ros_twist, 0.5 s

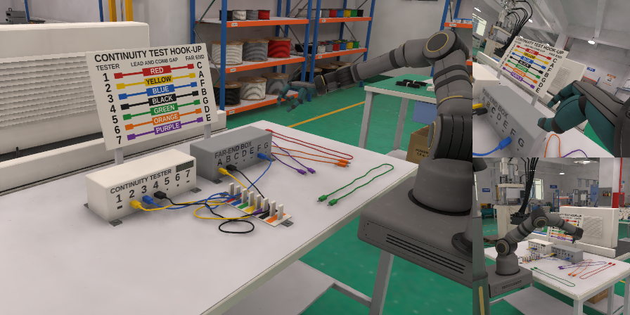R 593 -67 191, 24 56 -79, 86 25 44, 14, tips 12 21 104, 13 58 105, 6 36 62. Base. Camera -180 994 525, 63 -68 -37, -73 -69 3

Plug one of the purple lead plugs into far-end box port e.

twist: {linear: {x: -0.133, y: 0.037, z: -0.181}, angular: {x: -0.55, y: 0.40, z: 1.39}}
gripper: {position: 0.014}
thumb: {thumb_x: 0.000, thumb_y: 0.000, thumb_z: 0.000}
index: {index_x: 0.000, index_y: 0.000, index_z: 0.000}
middle: {middle_x: 0.000, middle_y: 0.000, middle_z: 0.000}
cmd_vel: {linear: {x: 0.000, y: 0.000}, angular: {z: 0.000}}
